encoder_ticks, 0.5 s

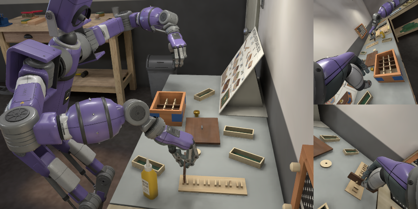R joints 99 71 -72 102 63 -51 32, 585 -332 943, 12 2 -99, 99 9 12, 0, tips 15 40 124, 24 55 125, 7 55 125, -10 41 58. L joints 135 77 -98 109 121 -56 -34, 478 237 1043, 8 -15 -99, -49 86 -17, 22, tips 15 -29 124, 24 -65 125, 6 -66 125, -10 -40 66. Torso joints 397. Base. Camera 688 -1031 1507, -22 86 -46, 98 21 -6
3173,2856,1233,3208,2760,1466,2413,0,15,40,124,24,55,125,7,55,125,-10,41,58,3585,2927,935,3293,3421,1415,1656,22,15,-29,124,24,-65,125,6,-66,125,-10,-40,66,397,0,0,2048

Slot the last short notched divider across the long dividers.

3208,2803,1266,3311,2818,1390,2359,0,17,58,117,22,47,122,6,47,121,-10,43,56,3585,2927,935,3292,3421,1415,1655,22,15,-29,124,23,-66,125,6,-65,125,-10,-41,66,397,0,0,2048
